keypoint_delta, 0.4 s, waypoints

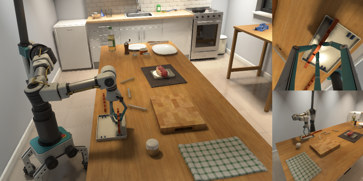R -132 735 1030, 10 99 1, -99 10 -12, 25, tips 0 -7 200, 21 12 199, -22 12 199. Base. Camera 783, -2 47 88, 100 4 0

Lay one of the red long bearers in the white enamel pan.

R500522500486501499516498503t500516494i495489498m506488497 B500500500
